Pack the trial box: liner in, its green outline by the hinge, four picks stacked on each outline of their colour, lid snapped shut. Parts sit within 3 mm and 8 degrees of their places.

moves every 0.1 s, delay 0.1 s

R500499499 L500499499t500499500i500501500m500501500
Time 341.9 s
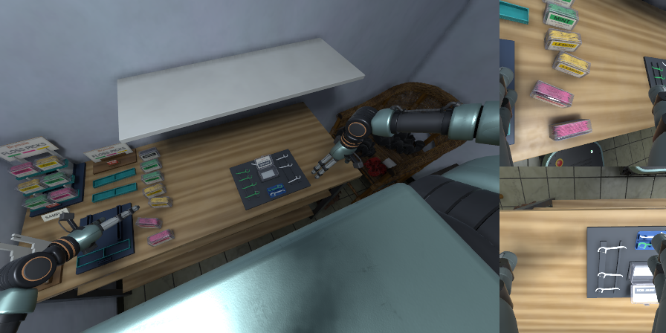C558 R582658347500600500408500460126t500425646i512574647m488574647e625554298 L393658298517567572588457519126t500575645i512426647m488426647e399607178 E476558

L501499496499501503500t500491500i500509500m500509500
Re500501499 L501500491497503508500t500488500i500512500m500512500
L503501482494507516500t500489500i500511500m500511500
L505501472489512525500t500492500i500511500m500511500
L507502463484517532500t500493500i500511500m500511500
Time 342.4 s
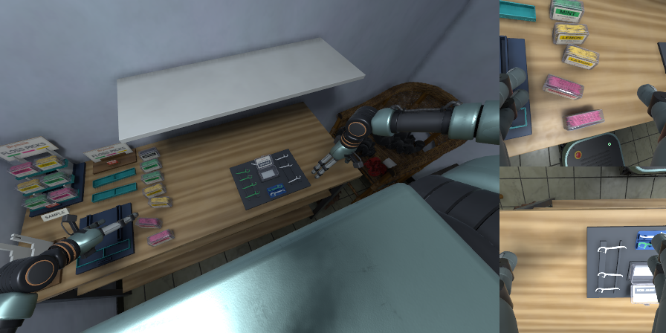C558 R582658347500600500408500460126t500425646i512574647m488574647e625553298 L394658292510574566595474514106t500563646i512439647m488439647e398605176 E476558

L508503457480521537500t500494500i500511500m500511500
L508503458479521536500t500494500i500511500m500511500
L507502461479520531500t500494500i500511500m500511500
L505502469482516523500t500493500i500511500m500511500
L503502480487511514500t500492500i500511500m500511500
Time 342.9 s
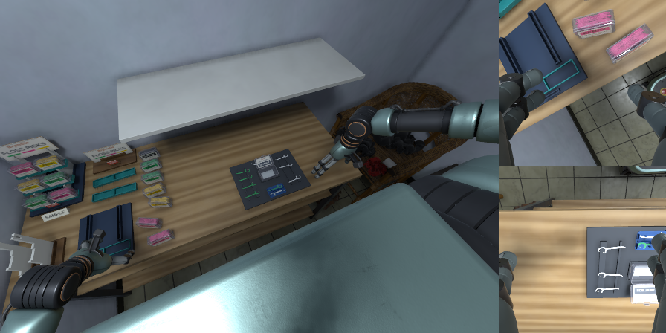C558 R582658347500600500408500460126t500425646i512574647m488574647e625553299 L397660271478590539592532477080t500553646i512456647m488456647e409609169 E476558

L502502488492506508500t500491500i500512500m500512500
Lt500491500i500512500m500512500
Lt500491500i500512500m500512500
Lt500490500i500513500m500513500
Lt500489500i500511500m500511500
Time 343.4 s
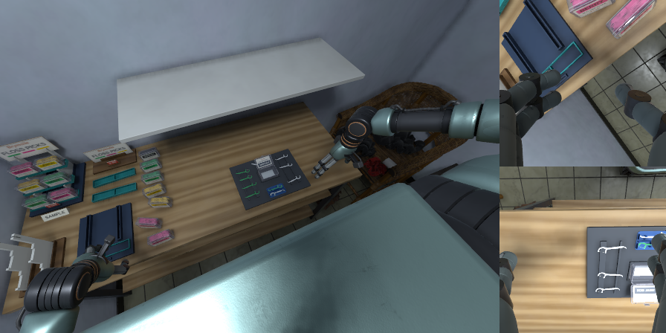C558 R582658347500600500408500460126t500425646i512574647m488574647e625553299 L397660267472590532586539467050t500540646i512473647m488473647e420614169 E476558

Lt500488500i500506500m500506500
Lt500487499i500504499m500504499
L500499498t500493499
Lt500488496i500510497m500511497
Lt500496500i500501500m500501500
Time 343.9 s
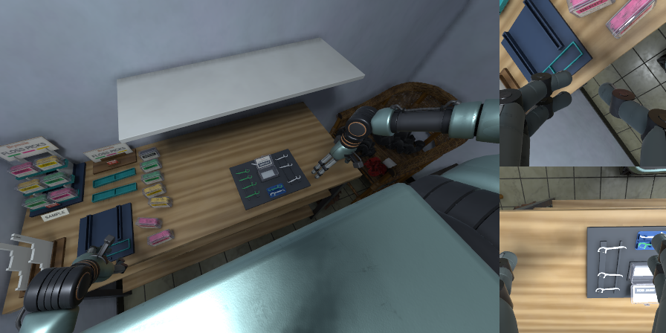C558 R582658347500600500408500460126t500425646i512574647m488574647e625553299 L397660267472590532586539467025t500524645i512482646m488482646e419614169 E476558

Lt500491497i500506498m500506498
Lt500480491i500514494m500513494
Lt500501501i500496501m500496501 B500499499
Lt500507504 B501495493
B502487482
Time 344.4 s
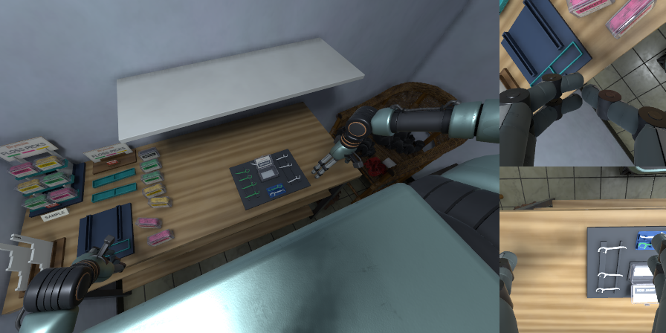C558 R582658347500600500408500460126t500425646i512574647m488574647e625553299 L397661267472590532586538467010t500514643i512487645m488487645e420614170 E476558

B502478470
B503469458
B504460447
B504454439
B504449431
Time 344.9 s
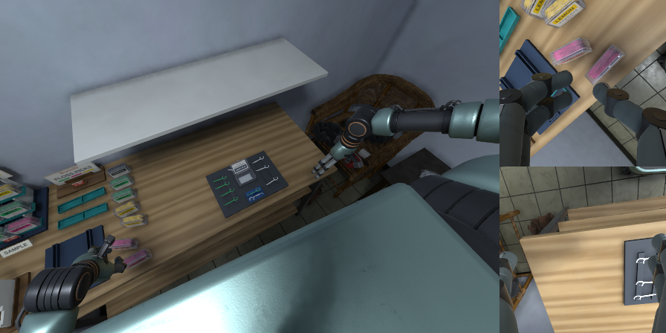C558 R582658347500600500408500460126t500425646i512574647m488574647e622553300 L398661267472591532586538467019t500519645i512482646m488482646e419614166 E476558

B504445425
B504443422
B503442421
R501498497 B503441420
B504445425
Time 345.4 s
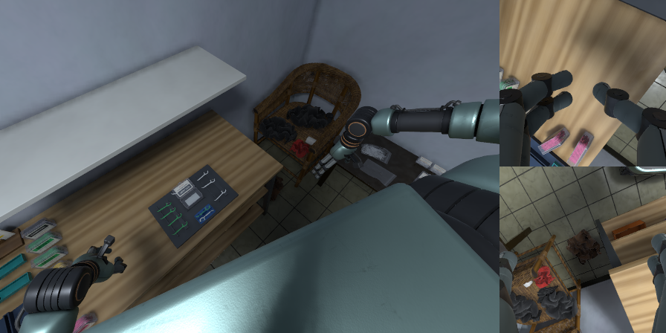C558 R582658347500600500408500460126t500425646i512574647m488574647e620553300 L398661267472591532586538467019t500519645i512482646m488482646e419614164 E476558

B504448429
B504451433
B503457442
B503465453
B503473462
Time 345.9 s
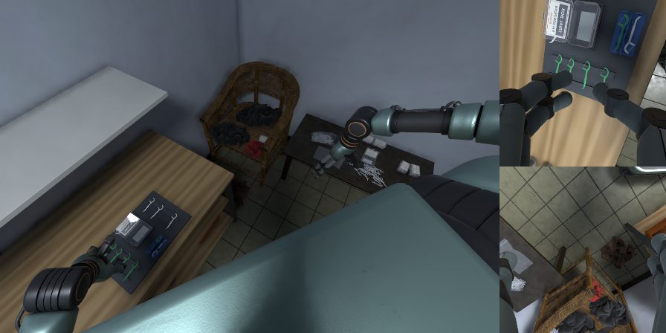C558 R581658347500600499408499460126t500425646i512574647m488574647e621554299 L397660266472590532586539467019t500519645i512482646m488482646e418614166 E476558

B502482474
B501491487
hold
hold
hold
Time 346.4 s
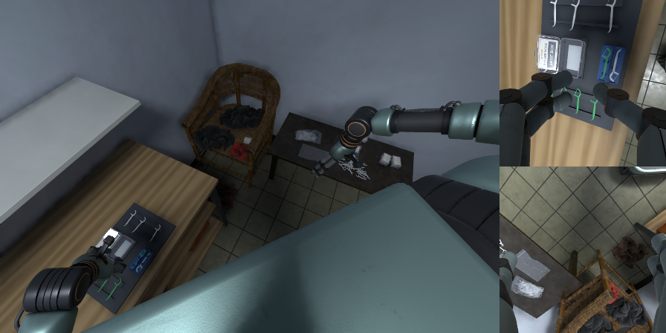C558 R581658347500600500408500460126t500425646i512574647m488574647e624553298 L397660267472590532586539467019t500519645i512482646m488482646e418613169 E476558

hold
hold
L501500499
R500505499e500505500 L500505499e500505500
R499511499e500511501 L499512498e500513500
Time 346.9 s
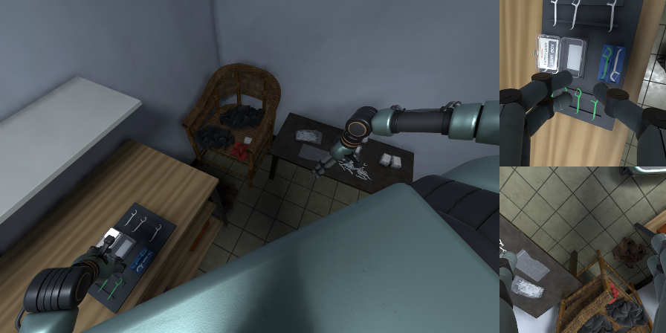C558 R582658347500600500408500460126t500425646i512574647m488574647e625554298 L397661267472590532586539467019t500519645i512482646m488482646e419614169 E476558

R499514499e500516501 L499515499e500517500
R499511499e500513500 L499512499e499513500
Re500506500 Le499506500
hold
hold
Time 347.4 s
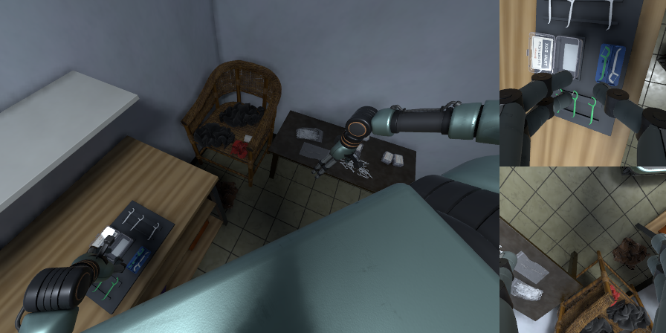C558 R582658347500600500408500460126t500425646i512574647m488574647e625553298 L397660267472590532586539467019t500519645i512482646m488482646e419614169 E476558

hold
hold
E504500
E523500
E554500
E588500
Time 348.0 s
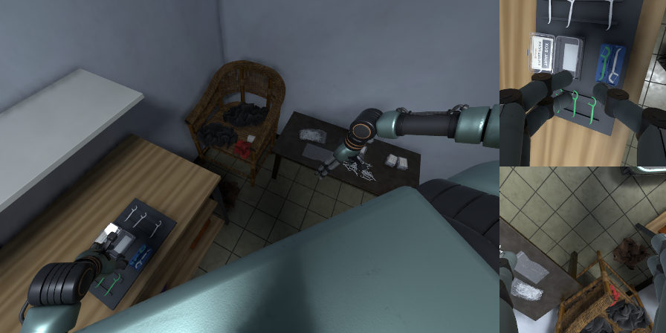C558 R587658343500600500407500464126t500425646i512574647m488574647e628553293 L399661272473590533584539463019t500519645i512482646m488482646e416614173 E479558

E615501
E629501
E626501
E606500
E570500
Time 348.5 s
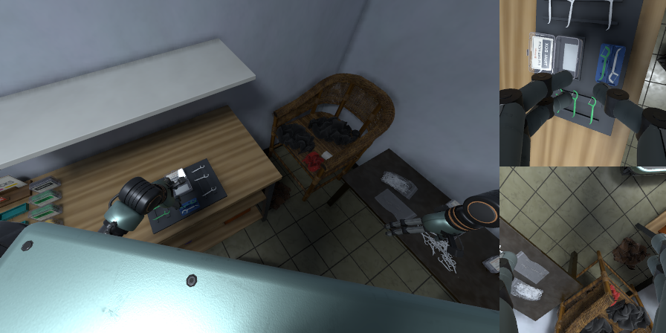C558 R635658276500600500403500523126t500425646i512574647m488574647e640553211 L440661323497590542549538422019t500519645i512482646m488482646e398614232 E514558

hold
hold
hold
hold
hold
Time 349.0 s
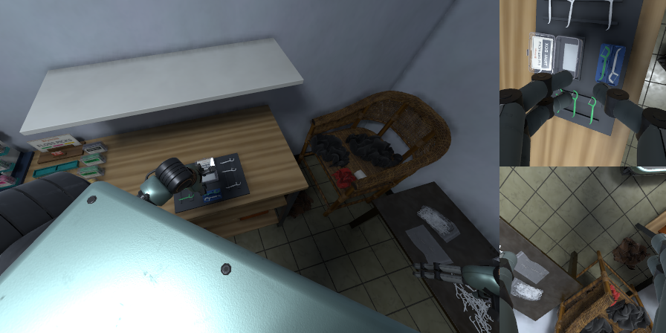C558 R641658251500600500409500540126t500425646i512574647m488574647e634553186 L457661333505590542534538414019t500519645i512482646m488482646e400614251 E524558

hold
L500504500497500501500
L502511501493501501500
R499499500 L505523503487501502500
L508532505481502503500
L510535506478503503500
L510534506479503502500
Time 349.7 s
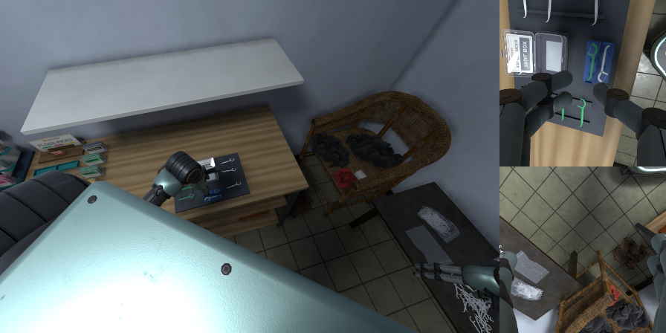C558 R641658251500600500409500540126t500425646i512574647m488574647e634553187 L459670334502597525531523408019t500519645i512482646m488482646e412622255 E524558

L507526504484502501500
Re500501499 L504516502490501501500
L500507500495500501500
hold
L499499499
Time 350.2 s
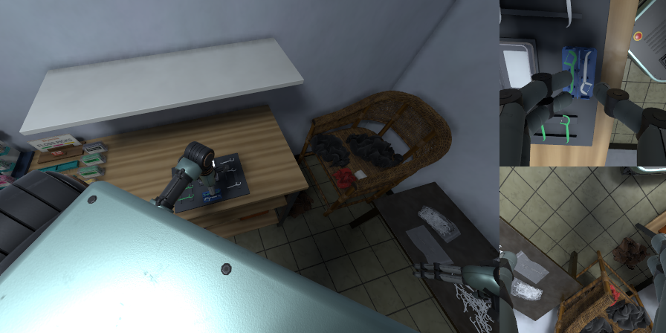C558 R641658251500600500409500541126t500425646i512574647m488574647e634553186 L463682335500600500528500404019t500519645i512482646m488482646e425628265 E524558

hold
hold
hold
L498499500
hold
hold
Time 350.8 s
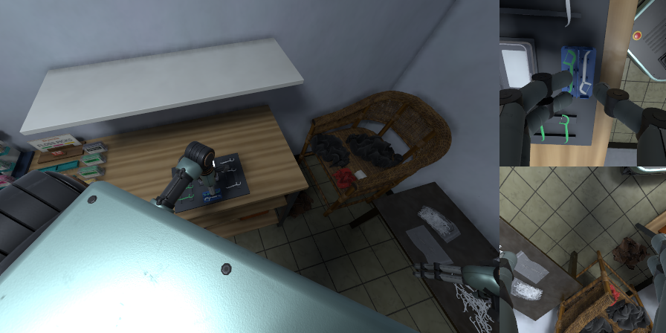C558 R641658251500600500409500540126t500425646i512574647m488574647e634553186 L463682335500600500528500404019t500519645i512482646m488482646e426628265 E524558

hold
L496507500
L493516501
L490525501500501500500
L489530501
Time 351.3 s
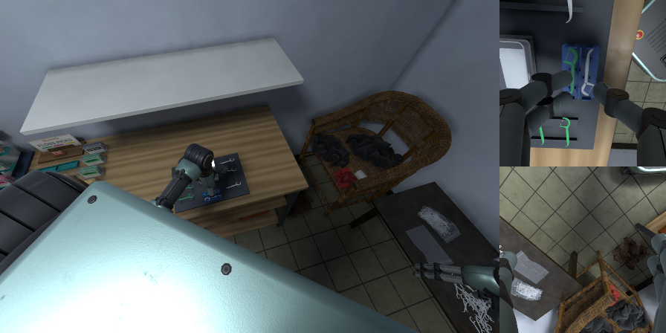C558 R641658251500600500409500540126t500425646i512574647m488574647e634553186 L461686336500600500528500404019t500519645i512482646m488482646e425627265 E524558

L492527500
L497518499
L499508499
hold
hold
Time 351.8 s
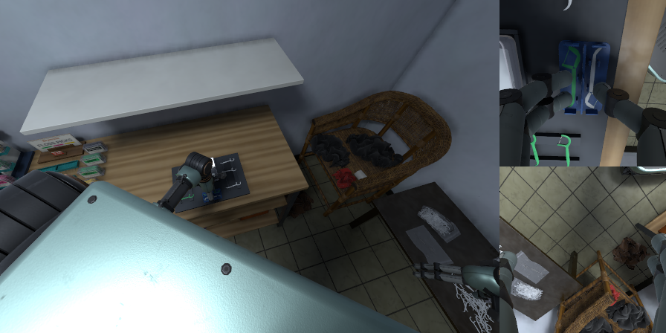C558 R641658251500600500409500540126t500425646i512574647m488574647e634553186 L459697336500600500527500404019t500519645i512482646m488482646e426628265 E524558

L499499500t500496500i500504500m500504500
Lt500495500
Lt500495500i500504500m500504500
Lt500495500i500504500m500505500
Lt500495500i500504500
Lt500495500i500505500m500505500
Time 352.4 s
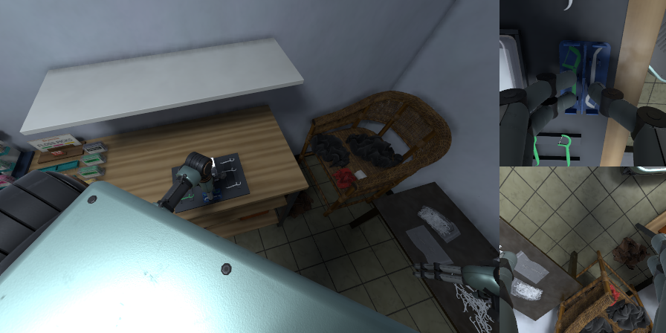C558 R641658251500600500409500540126t500425646i512574647m488574647e634553186 L459696336500600500527500404009t500513645i512486646m488487646e426628265 E524558

Lt500495500i500505500m500505500
Lt500495500i500505500m500505500
L499498499t500499500i500505500m500505500
L499491500t500498499i500501499m500502499
L498483502501500499500t500495497i500503498m500503498
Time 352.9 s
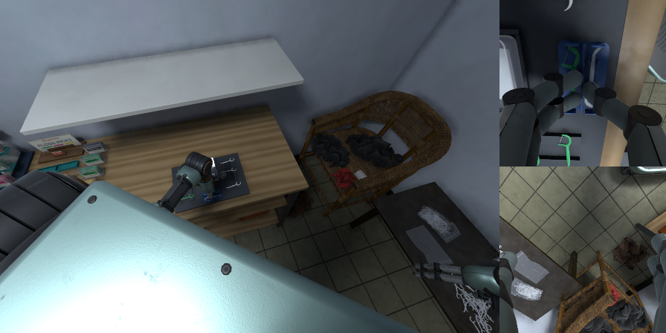C558 R641658251500600500409500540126t500425646i512574647m488574647e634553186 L459696336500600500527500404000t500509646i512492647m488492647e425628265 E524558

L494478514503500498500i500502498m500502498
L490477528506500497500t500494498i500504499m500503499
L486485540508500496500m500504499
L484494544508500495500
L487499536507500495500
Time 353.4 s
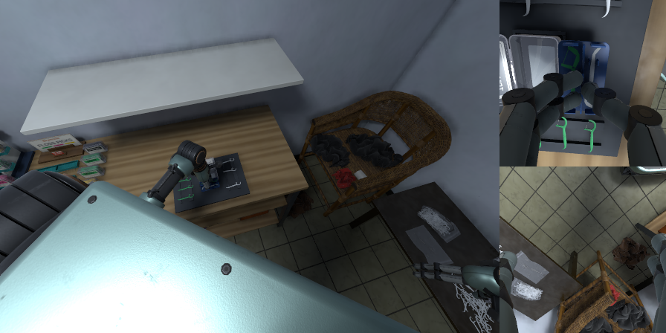C558 R641658251500600500409500540126t500425646i512574647m488574647e634553187 L455687347504600508527506404000t500507646i512492647m488492647e418624271 E524558

L492499523505500497500
L495499510503500499500
L498499502
hold
hold
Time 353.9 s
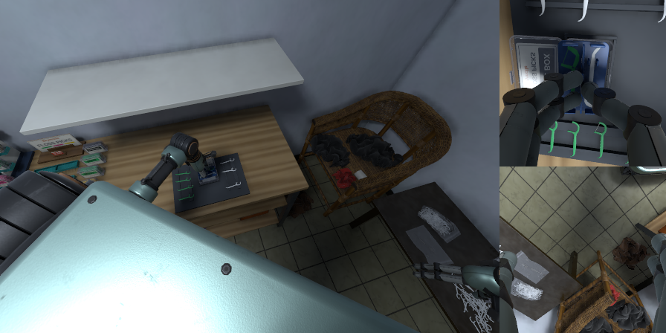C558 R641658251500600500409500540126t500425646i512574647m488574647e634553186 L451687358508599515528512405000t500507646i512492647m488492647e415622277 E524558

hold
hold
L499503498500500499500t500492496i500506497m500507497
L500506497t500488494i500510495m500510495
L499506496500500499500t500487493m500511495
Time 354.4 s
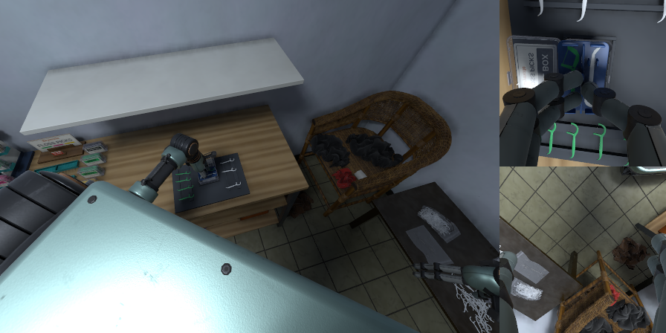C558 R641658251500600500409500541126t500425646i512574647m488574647e634553186 L451688358509599515528512405000t500507645i512492647m488492647e415622277 E524558

L498505497
L498505498499500500500t500490495
L499506500497500502500m500507497
L500507502494500504500
L502507503491500504500
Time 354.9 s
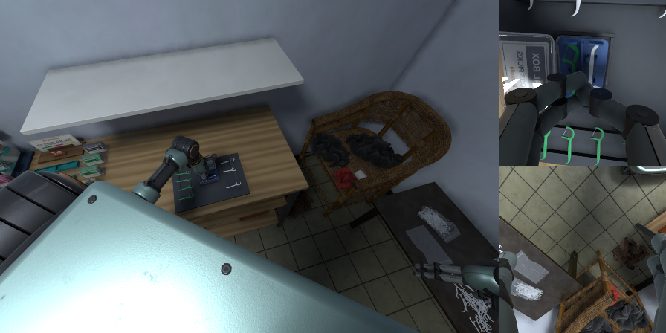C558 R641658251500600500409500540126t500425646i512574647m488574647e635553186 L451691357507599512528509404000t500502643i512496645m488496645e417622277 E524558

L502507504491500504500
L502509503492500504500i500504499
L500509501495500503500t500494497i500501501m500504498
L499509500t500495498i500499502m500502499
Lt500491496i500502501m500505498
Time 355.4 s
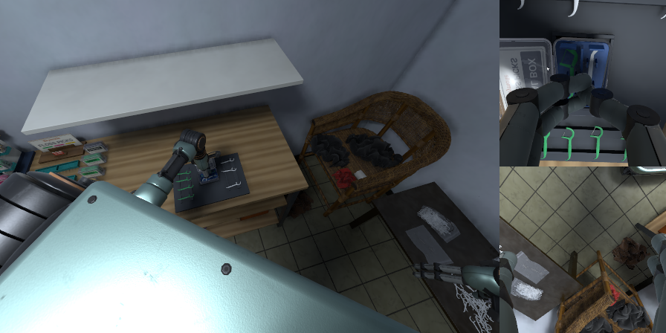C558 R641658251500600500409500540126t500425646i512574647m488574647e634553188 L452692360502600500527500404000t500504644i512500642m488498644e425624286 E524558

hold
L498508499t500492497i500500502m500503499
L499504499t500496498i500496503m500500501
L498501499t500498499i500495503m500499501
L497498500501500496500t500501500i500494503m500497501
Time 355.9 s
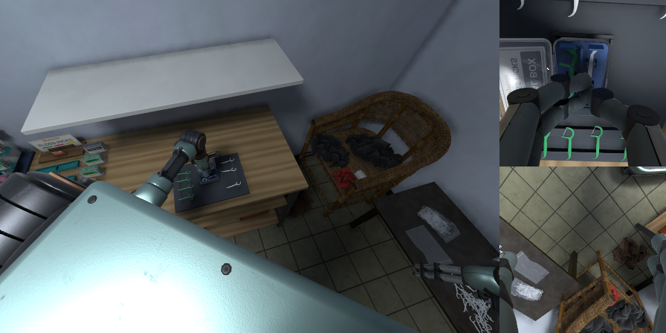C558 R641658251500600500409500540126t500425646i512574647m488574647e634553187 L452692359502600500527499404000t500504644i512499643m488497645e425624285 E524558

L495497500503500491500t500507501i500489504m500492501
L494497500504500489500t500511501i500487503m500489501
L494498499504499488500i500487503
L495498499503499488500
L495498499503500490500i500497500
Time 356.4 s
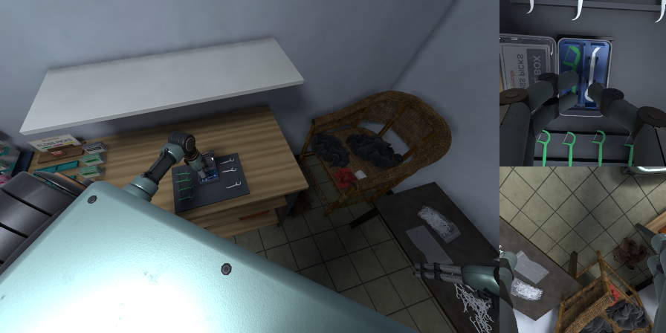C558 R641658251500600500409500540126t500425646i512574647m488574647e634553186 L451691359518598505528500404011t500515645i512486646m488487646e416621282 E524558

L497499499502500494500
hold
L500499500500500499500
hold
hold
